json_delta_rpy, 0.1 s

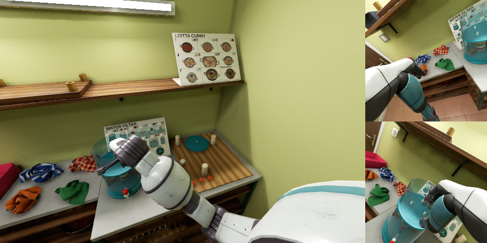R 649 -50 284, 31 3 -95, 95 7 31, 36, tips 21 30 153, 33 87 154, 9 86 154. L 550 372 286, 0 0 -100, -100 0 0, 119, tips 21 13 152, 30 -130 154, 6 -130 154. Base. Head -33 31. Camera 117 -49 762, 72 -47 -52, -55 -84 0

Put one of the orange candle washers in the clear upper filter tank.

{"right": {"position": {"x": -2.7, "y": -7.0, "z": 12.1}, "rotation": {"roll": 0.0, "pitch": 0.0, "yaw": -0.6}, "grip": 0.35}}
